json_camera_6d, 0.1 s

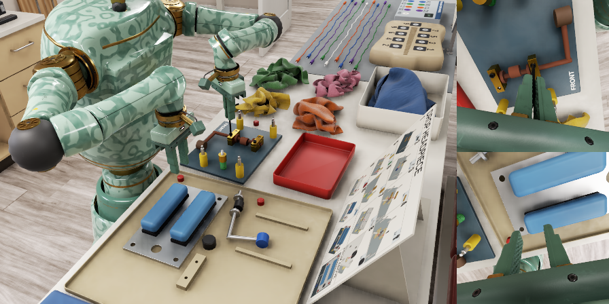R -118 28 1032, 6 82 57, -49 53 -70, 30. L 5 -109 1244, 6 81 59, -53 -47 71, 4. Base. Camera 737, -6 -82 -57
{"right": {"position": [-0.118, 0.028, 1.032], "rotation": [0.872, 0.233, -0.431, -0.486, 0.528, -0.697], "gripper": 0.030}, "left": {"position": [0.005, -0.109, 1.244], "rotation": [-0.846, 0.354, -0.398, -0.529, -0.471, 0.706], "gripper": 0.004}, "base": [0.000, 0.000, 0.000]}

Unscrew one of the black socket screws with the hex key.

{"right": {"position": [-0.118, 0.028, 1.032], "rotation": [0.872, 0.233, -0.431, -0.485, 0.527, -0.697], "gripper": 0.030}, "left": {"position": [0.004, -0.109, 1.244], "rotation": [-0.476, 0.535, -0.698, -0.877, -0.236, 0.418], "gripper": 0.000}, "base": [0.000, 0.000, 0.000]}
